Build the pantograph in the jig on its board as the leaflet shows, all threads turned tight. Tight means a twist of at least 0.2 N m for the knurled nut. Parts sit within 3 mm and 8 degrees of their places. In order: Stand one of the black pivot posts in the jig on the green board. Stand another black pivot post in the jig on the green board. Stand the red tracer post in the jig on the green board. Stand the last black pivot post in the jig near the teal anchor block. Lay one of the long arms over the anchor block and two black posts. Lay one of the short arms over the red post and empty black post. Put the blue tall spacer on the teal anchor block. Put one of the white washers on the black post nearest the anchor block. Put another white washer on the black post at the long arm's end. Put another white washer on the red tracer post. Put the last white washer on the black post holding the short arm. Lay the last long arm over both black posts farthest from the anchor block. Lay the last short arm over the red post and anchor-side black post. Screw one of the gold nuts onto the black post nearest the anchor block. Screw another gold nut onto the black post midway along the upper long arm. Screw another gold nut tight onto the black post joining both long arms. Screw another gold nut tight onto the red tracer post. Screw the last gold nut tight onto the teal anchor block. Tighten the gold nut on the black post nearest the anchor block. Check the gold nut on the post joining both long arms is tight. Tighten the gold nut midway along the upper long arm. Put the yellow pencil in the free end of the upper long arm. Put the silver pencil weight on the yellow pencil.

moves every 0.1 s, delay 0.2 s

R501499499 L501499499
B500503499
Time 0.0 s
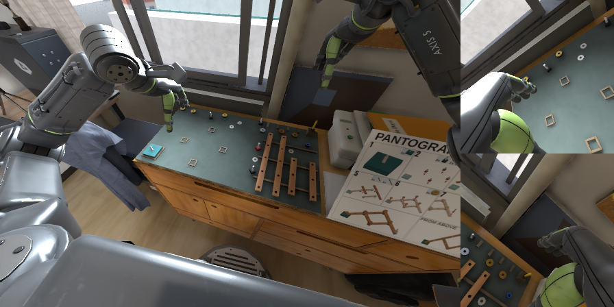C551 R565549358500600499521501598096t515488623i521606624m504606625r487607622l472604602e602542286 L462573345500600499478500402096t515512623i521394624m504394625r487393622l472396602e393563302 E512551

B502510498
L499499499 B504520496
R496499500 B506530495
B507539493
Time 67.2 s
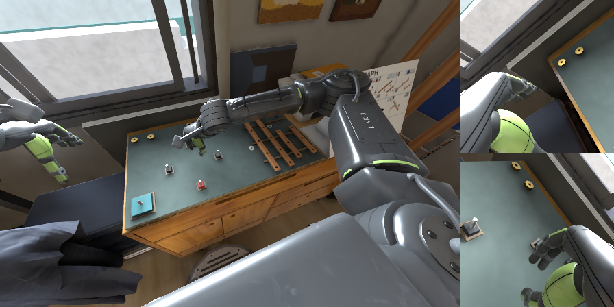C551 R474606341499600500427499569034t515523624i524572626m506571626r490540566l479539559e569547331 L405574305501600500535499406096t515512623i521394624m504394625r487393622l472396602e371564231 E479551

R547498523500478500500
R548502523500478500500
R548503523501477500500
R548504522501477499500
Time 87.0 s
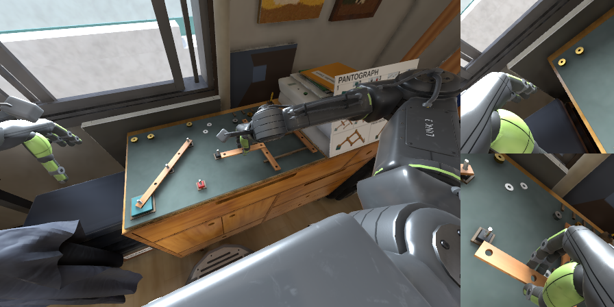C551 R511605339501600500470501595016t515529624i524560625m506561625r490540559l480539554e595542319 L405573306501600500535499406096t515512623i521394624m504394625r487393622l472396602e371563232 E479551

R466498485500471500500
R466499486500471500500
R466499486499471501500
R468499487499472501500e480494509
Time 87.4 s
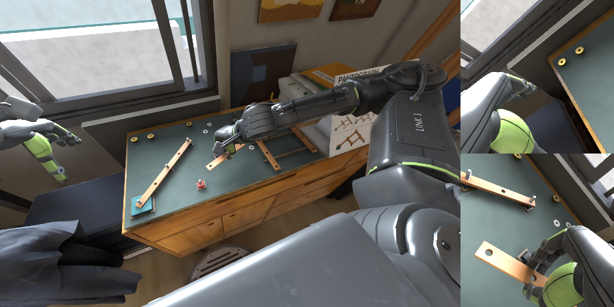C551 R496605333501600500431501572016t515529624i524560625m506561625r490540559l480539554e589540323 L405573306500600500535499406096t515512623i521394624m504394625r487393622l472396602e371563232 E479551

R477500490500479501500
R486502493500487501500
R494502496
hold
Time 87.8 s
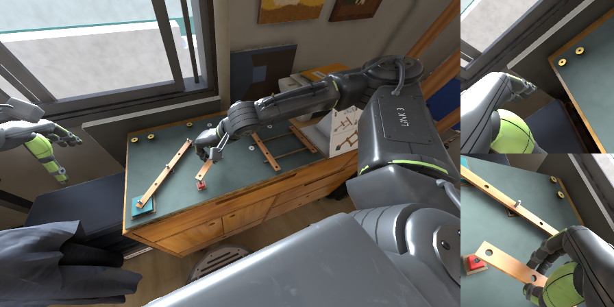C551 R484606328500600499410500543016t515529624i524560625m506561625r490540559l480539554e580539327 L406573306501600500535499406096t515512623i521394624m504394625r487393622l472396602e371564232 E479551

R501499499500500500500
hold
R501500500
R501505500499500501500
R502509500499500502500
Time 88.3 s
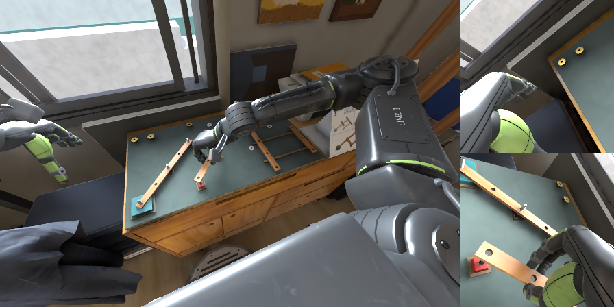C551 R482606327500600499409500540016t515529624i524560625m506561625r490540559l480539554e579539328 L405573306501600500535499406096t515512623i521394624m504394625r487393622l472396602e371564232 E479551

R502509500
R502506499500500501500
R501505499
R501504499
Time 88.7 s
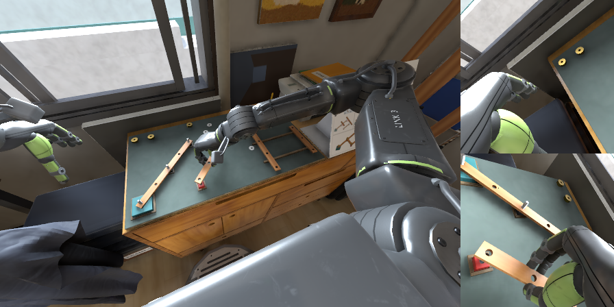C551 R483609327498600498408499540016t515529624i524560625m506561625r490540559l480539554e580542328 L405573306501600500535499406096t515512623i521394624m504394625r487393622l472396602e371564232 E479551

hold
R500500500
hold
hold
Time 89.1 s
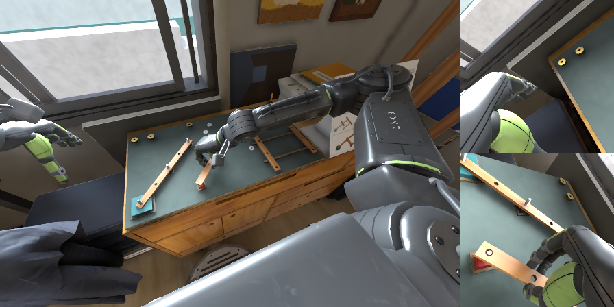C551 R483611327498600498408499540016t515529624i524560625m506561625r490540559l480539554e580543328 L405573306501600500535499406096t515512623i521394624m504394625r487393622l472396602e371564232 E479551

R501499499
hold
R502499499
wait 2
R501499499
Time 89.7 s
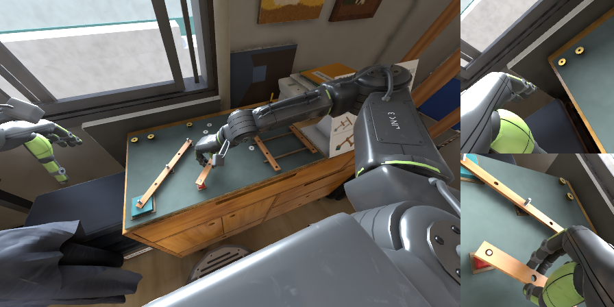C551 R483611327498600498408499540016t515529624i524560625m506561625r490540559l480539554e580543328 L405573306501600500535499406096t515512623i521394624m504394625r487393622l472396602e371564232 E479551

hold
hold
R501505499
R501510499
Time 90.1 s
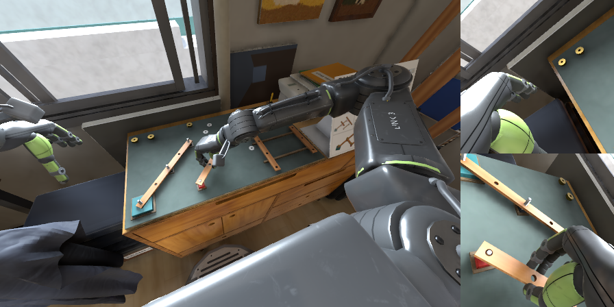C551 R483611327498600498408499540016t515529624i524560625m506561625r490540559l480539554e580543328 L405573306501600500535499406096t515512623i521394624m504394625r487393622l472396602e371564232 E479551

R501511499
R501509500
R501505500
R501501499
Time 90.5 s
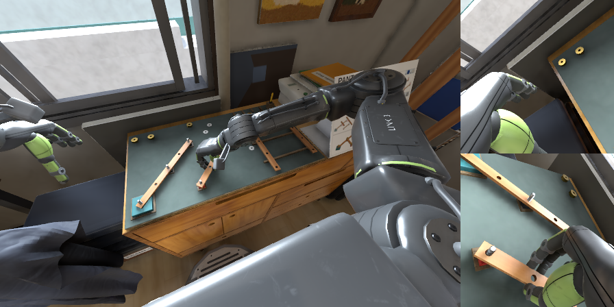C551 R483615327498600498408499540016t515529624i524560625m506561625r490540559l480539554e580546328 L405573306501600500535499406096t515512623i521394624m504394625r487393622l472396602e371564232 E479551

hold
R501500499
Rt503525491i498487495m500489495l500499500
Rt501509498i499496499m500496499l500499500
Rt500499500i500501500m500501500l500501500
Rt500497500i500503500m499503500l500501500
Rt500495500i500505500m500505500
Rt500495500i500508500m500507500r500500502l500500502
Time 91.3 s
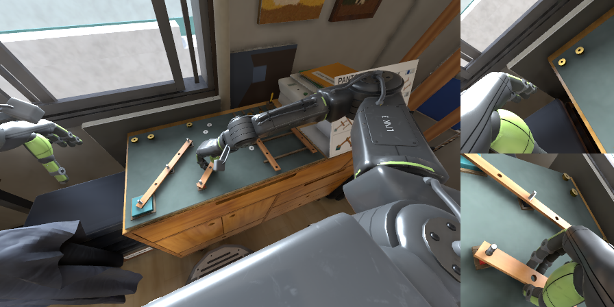C551 R483616327498600498408499540019t515528624i524562626m506562625r490540559l479538554e579547328 L405573306501600500535499406096t515512623i521394624m504394625r487393622l472396602e371564232 E479551

Rt500498500i500506500l500500503
Ri500503500m500502500r500501504
Rr500500504
Rr500500504l501500502
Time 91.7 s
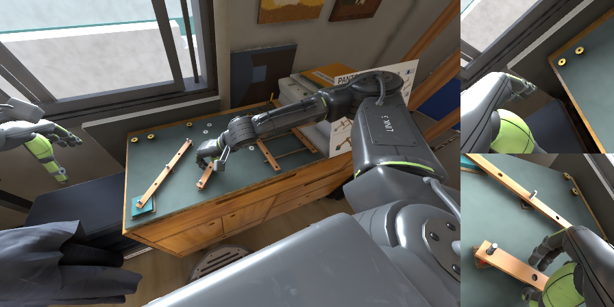C551 R483617327498600498408499540031t514524624i524569625m506569625r490540561l479539556e579547328 L405573306501600500535499406096t515512623i521394624m504394625r487393622l472396602e371564232 E479551

hold
Rr500500502l500500502
hold
R501497500
R502489501
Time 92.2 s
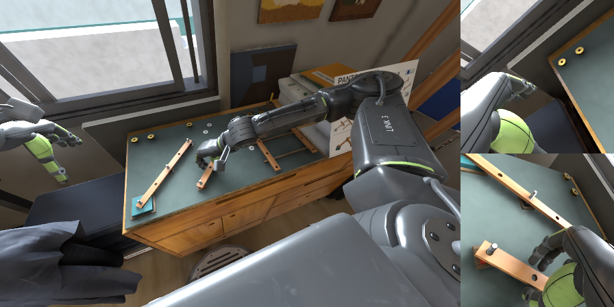C551 R483617327498600498408499540030t515524624i524569625m506568625r490540565l479539559e579547328 L405573306501600500535499406096t515512623i521394624m504394625r487393622l472396602e371564232 E479551

R505481503500502500500e505485497
R514477513501509499500
R523478524501517498500
R530482531501521499500
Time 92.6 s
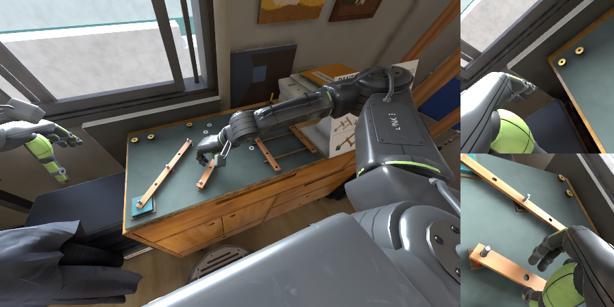C551 R485612329498600498410499543030t515524624i524569625m506568625r490540566l479539559e581544327 L405574306501600500535499406096t515512623i521394624m504394625r487393622l472396602e371564232 E479551

R533487533501522499500
R534493535500523499500
R534497536500524500500e518500489
R534499536500524500500e513501491
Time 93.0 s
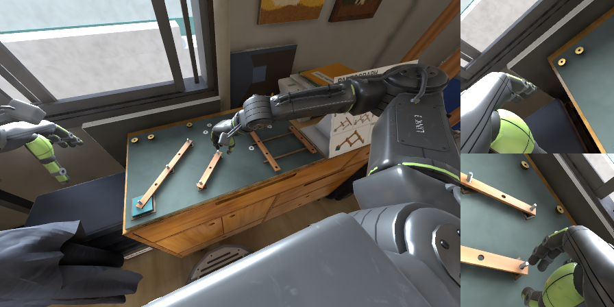C551 R498605343500600500428500569030t515524624i524569625m506568625r490540566l479539559e590541322 L405574306501600500535499406096t515512623i521394624m504394625r487393622l472396602e371564232 E479551

R535499536501524500500e511502492
R535500536501524500500e509503494
R535500536500524499500e506501496
R535501536500524499500
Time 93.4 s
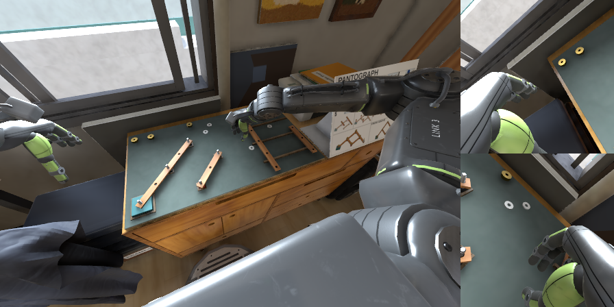C551 R513604359499600500457500590030t515524624i524569625m506568625r490540566l479539559e597541318 L405573306501600500535499406096t515512623i521394624m504394625r487393622l472396602e371563232 E479551

R534502536500524500500
R534502536500524500500
R535502536501525500500
R535503536501525500500e492500506
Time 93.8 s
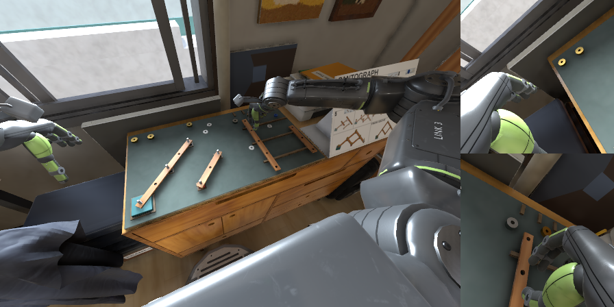C551 R528605375499600499493501600030t515524624i524569625m506568625r490540566l479539559e598542317 L405573306501600500535499406096t515512623i521394624m504394625r487393622l472396602e371563232 E479551

R535504536500524499500e489499508
R535504537500524499500e487501509
R534505536501524500500e484504511
R534504535501524500500e481503512
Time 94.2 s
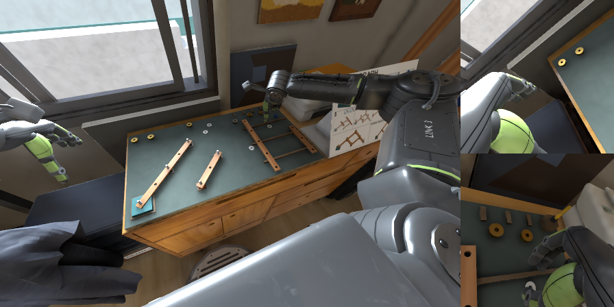C551 R544608391500600499529501596030t515524624i524569625m506568625r490540566l479539559e596543319 L405573306500600500535500406096t515512623i521394624m504394625r487393622l472396602e371564232 E479551

R531505532500522499500
R522507523501515499500
R511509512501508500500
R504505504
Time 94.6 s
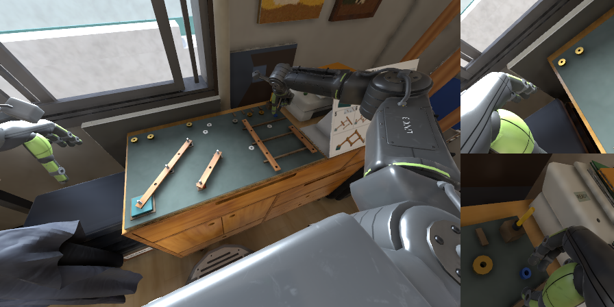C551 R558610406500600499560501580030t515524624i524569625m506568625r490540566l479539559e588545324 L405573305500600500535499406096t515512623i521394624m504394625r487393622l472396602e371563232 E479551

hold
hold
hold
R500499499
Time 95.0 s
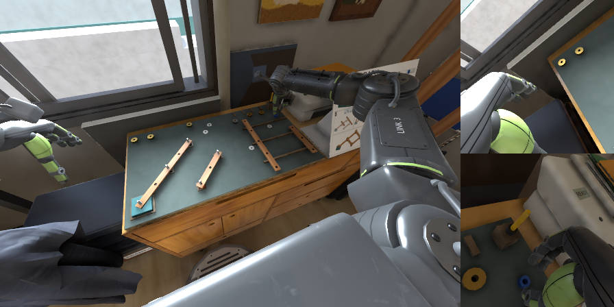C551 R560613408500600500563501578030t515524624i524569625m506568625r490540566l479539559e585547325 L405573305500600500535499406096t515512623i521394624m504394625r487393622l472396602e371563232 E479551

hold
hold
R499499499
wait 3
R500504498
R500510498500501499500
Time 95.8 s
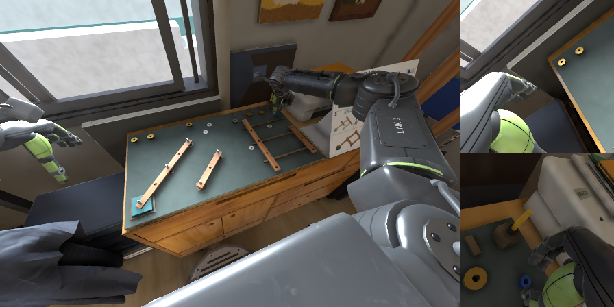C551 R559613408500600500563500578030t515524624i524569625m506568625r490540566l479539559e585547325 L405573305500600500535499406096t515512623i521394624m504394625r487393622l472396602e371563232 E479551

R500513498
R499511499
R500505499
hold
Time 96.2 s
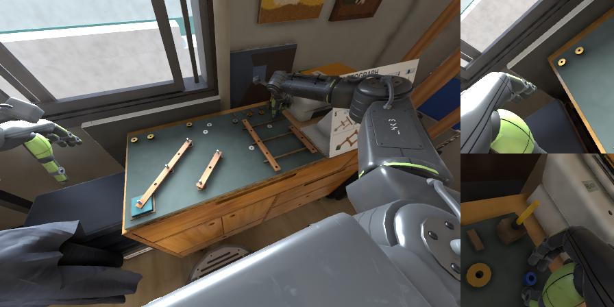C551 R559618408501600500564500577030t515524624i524569625m506568625r490540566l479539559e584548326 L405573305500600500535499406096t515512623i521394624m504394625r487393622l472396602e371563232 E479551

hold
hold
Rt500504500i500495500m500496500
hold
Rt500504500i500494500m500496500
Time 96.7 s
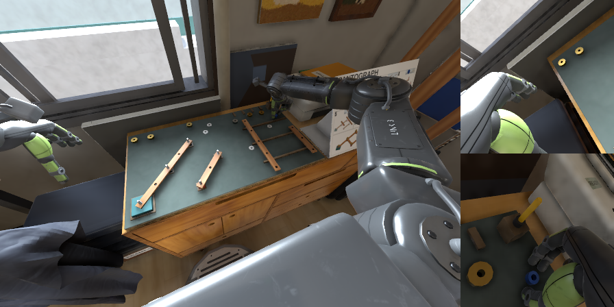C551 R559618408501600500564500577029t515524624i524569625m506568625r490540566l479539559e584549326 L405573305500600500535499406096t515512623i521394624m504394625r487393622l472396602e371563232 E479551

Rt500503500i500494500m500496500
Rt500503500i500494500m500496500
Rt500503500i500494500m500496500
Rt500504500i500494499m500496500
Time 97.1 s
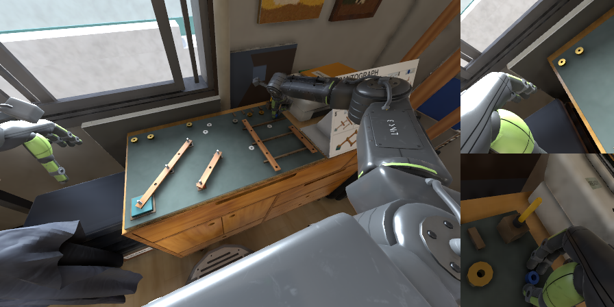C551 R559618408501600500564500577018t515529624i524561626m506563625r490540566l479539559e584549326 L405573305500600500535499406096t515512623i521394624m504394625r487393622l472396602e371563232 E479551

Rt500504500i500494499m500496500
Rt500499500i500499500m501495500
Rt501502500i499499500m500499500
Rt501507498i499498499m500498499r500500499l500501499
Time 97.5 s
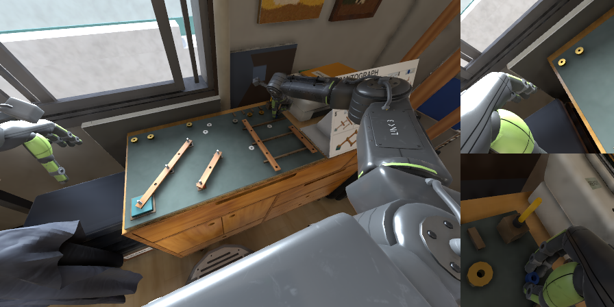C551 R559618408501600500564500577011t515531625i524556625m506559625r490540566l479539559e584549326 L405573305500600500535499406096t515512623i521394624m504394625r487393622l472396602e371563232 E479551

Rt501512497i499496498m500498498r500500497l501500497
Rt501509497l501501497
Rt500509498i499495499m500496498r500500497
Rm499495498r500500497l501501498
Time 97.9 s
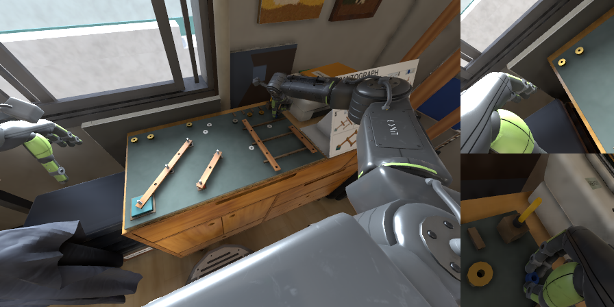C551 R559618408501600500564500577010t515532624i524556625m506559625r490540564l479539557e584549326 L405573305500600500535499406096t515512623i521394624m504394625r487393622l472396602e371563232 E479551

Rl500500498
Rr500500497l500500498
R500498498r500500497l500500498
R497492496500499500500t501509498m500494498l500501498
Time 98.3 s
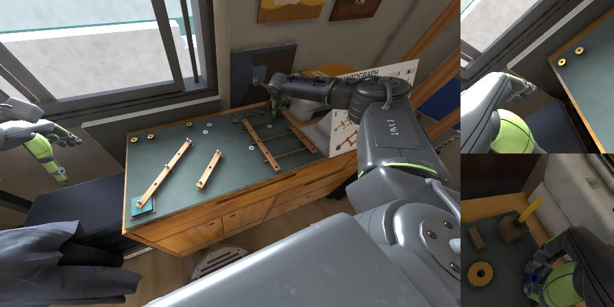C551 R559618408501600500564500577009t515533624i524555626m506559625r491540561l479540555e584549326 L405573305501600500535499406096t515512623i521394624m504394625r487393622l472396602e371563232 E479551

R492485492500497500500r499501498l500501498
R480484481500493500500t501510497i499495498r499501498
R469486471500489500500l500501499e509490495
R463489466500487500500m500494497r500501499l500501499e508491495
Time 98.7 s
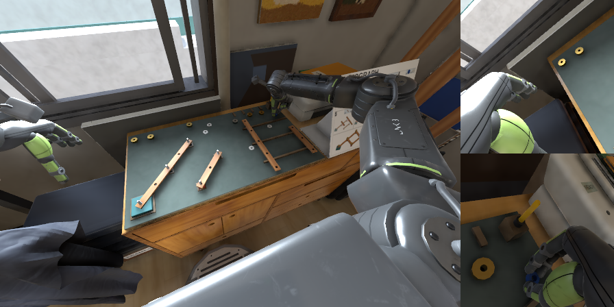C551 R557615405501600500561500579009t515533624i524554626m506559625r490541558l479541552e585548325 L405573305500600500535499406096t515512623i521394624m504394625r487393622l472396602e371563231 E479551

R461490464500486500500t501511497m500492497e504491497
R460492463499486500500r500502499
R460492464499486501500
R460492464500485501500
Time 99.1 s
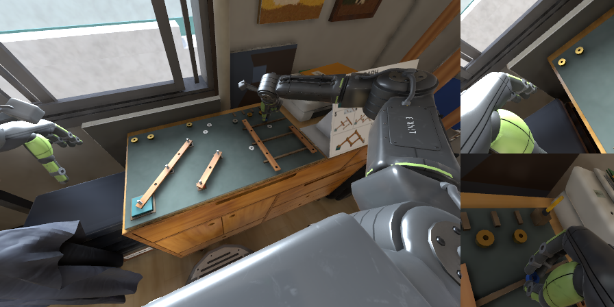C551 R540611391501600500544499590008t515533624i524553625m506559626r490541557l478542551e589544323 L405573305501600500535499406096t515512623i521394624m504394625r487393622l472396602e371563232 E479551

R461492463500486500500e493494503
R461492463499486500500e488492505
R460493464499486500500e487493506
R460494463499486500500e484494507
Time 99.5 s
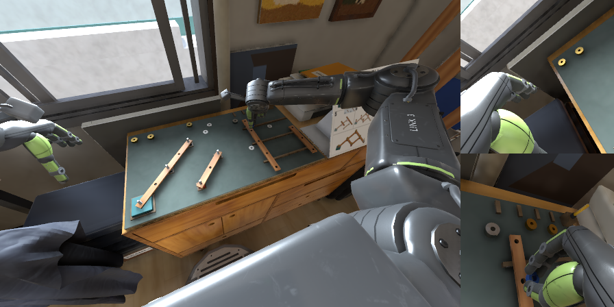C551 R522607375500600500524500597008t515533624i524553625m506558626r490543556l478542551e587542324 L405573306500600500535499406096t515512623i521394624m504394625r487393622l472396602e371563232 E479551

R460493463500485500500e480495508
R460493463500485500500e479494508
R461493464500485500500e476495508
R461494463499486500500t500511496i499497499m500492496e472495508
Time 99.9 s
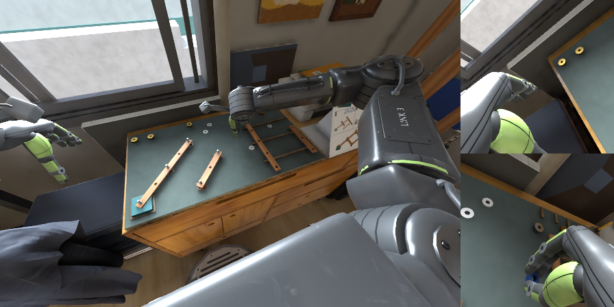C551 R505605359501600500502500600008t515533624i524553625m506558626r490543556l478542551e580539327 L405573306501600500535499406096t515512623i521394624m504394625r487393622l472396602e371564232 E479551

R461495463499487501500e470496508
R460496464500486501500e467497507
R461497464500486500500e463496505
R461498463500486500500e463497504
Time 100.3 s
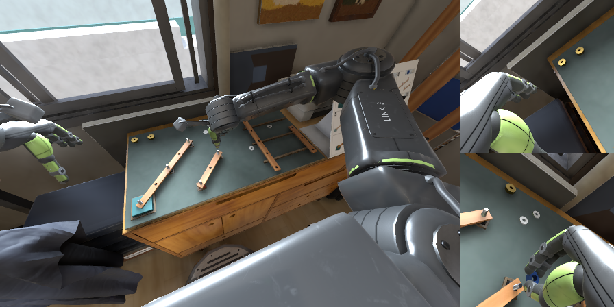C551 R487603344500600500481500598008t515533624i524554625m506558626r490543556l478542551e568537330 L405573306501600500535499406096t515512623i521394624m504394625r487393622l472396602e371564232 E479551

R461498463500486501500e462499502
R461498463499485501500e460499499
R461499464499486500500
R462499464500486500500
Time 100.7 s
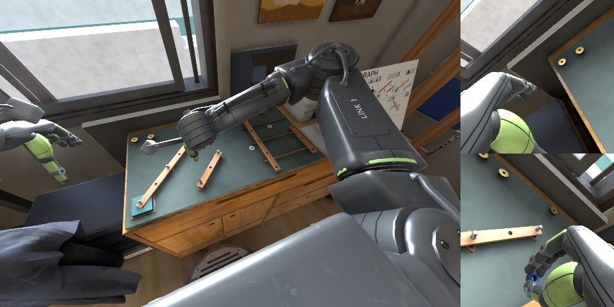C551 R469602328500600500460500592008t515533624i524554625m506558625r490543556l478542551e551536332 L406573306501600500535499406096t515512623i521394624m504394625r487393622l472396602e371564232 E479551

R461499464500485500500
R461499464500485501500e461500491
R461499463500486501500e460499488
R462499464500486501500e461502486
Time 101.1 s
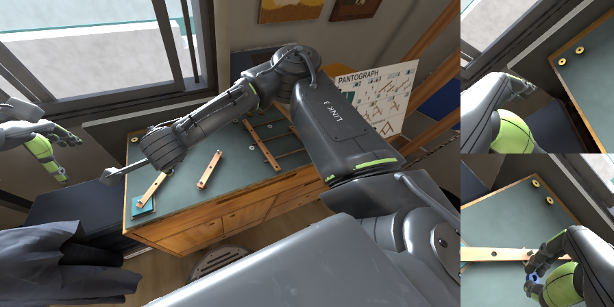C551 R452602313501600500441501580008t515533624i524554625m506558625r490543556l478542551e534536331 L406573306501600500535499406096t515512623i521394624m504394625r487393622l472396602e372563232 E479551

R465499466500487500500e465511487
R473500473500490500500e474519491
R483502483500493501500t499511497i499497499e484523495
R493502492e493514498
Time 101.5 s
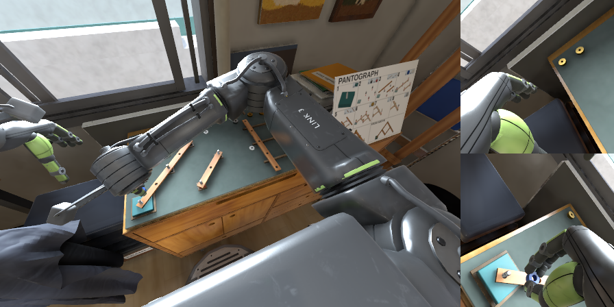C551 R435602298501600500426501567008t515533624i524554625m506558625r490543556l478542551e517538325 L406573306501600500535499406096t515512623i521394624m504394625r487393622l472396602e372564232 E479551

Re499504500
hold
R501498500
R501500500
